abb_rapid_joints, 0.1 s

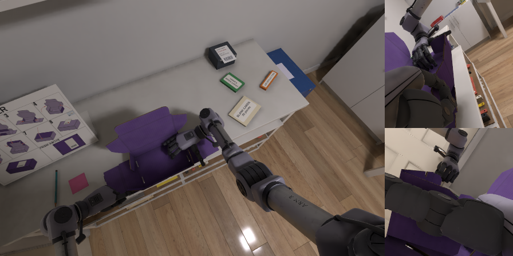R joints 26 1 51 66 -87 -98, 472 -79 819, -7 46 -88, 3 89 46, 62, tips 122 8 46, 24 84 127, 5 84 124, -14 81 121, -41 107 100. L joints -2 17 97 65 -82 -77, 391 222 845, 4 -20 -98, -21 96 -21, 0, tips 33 -78 95, 26 -109 122, 5 -40 64, -11 -37 58, -27 -36 54. Torso joints 651. Base. Camera 215 -26 1662, 38 -18 -91, -42 -91 0
T_ROB_R: MoveAbsJ [25.7,1.1,51.1,65.6,-87.3,-98.2], vmax, fine, tool0;
T_ROB_R: g_MoveTo 61.5;
T_ROB_R: Set_thumb [121.7,7.6,45.7];
T_ROB_R: Set_index [23.9,84.4,126.9];
T_ROB_R: Set_middle [5.0,83.8,123.6];
T_ROB_R: Set_ring [-13.8,81.2,121.4];
T_ROB_R: Set_little [-40.9,107.1,99.9];
T_ROB_L: MoveAbsJ [-2.0,17.3,96.8,65.0,-82.4,-77.1], vmax, fine, tool0;
T_ROB_L: g_MoveTo 0.0;
T_ROB_L: Set_thumb [32.6,-78.1,94.6];
T_ROB_L: Set_index [26.3,-109.2,121.9];
T_ROB_L: Set_middle [5.0,-39.8,63.6];
T_ROB_L: Set_ring [-11.2,-37.2,58.4];
T_ROB_L: Set_little [-26.8,-36.1,54.3];
Set_torso [651.0];
Set_base [0.0,0.0,0.0];

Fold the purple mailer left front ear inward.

T_ROB_R: MoveAbsJ [27.0,0.9,47.3,65.1,-87.4,-98.3], vmax, fine, tool0;
T_ROB_R: g_MoveTo 60.3;
T_ROB_R: Set_thumb [121.6,6.9,46.3];
T_ROB_R: Set_index [23.9,84.2,126.9];
T_ROB_R: Set_middle [5.0,82.2,123.9];
T_ROB_R: Set_ring [-13.8,79.8,121.6];
T_ROB_R: Set_little [-40.9,109.3,97.7];
T_ROB_L: MoveAbsJ [1.1,14.5,96.1,62.0,-84.4,-75.4], vmax, fine, tool0;
T_ROB_L: Set_thumb [32.6,-78.1,94.8];
T_ROB_L: Set_index [26.4,-110.6,120.8];
T_ROB_L: Set_middle [5.0,-39.8,63.5];
T_ROB_L: Set_ring [-11.1,-37.2,58.3];
T_ROB_L: Set_little [-26.6,-36.3,54.7];
Set_base [0.2,0.0,0.0];
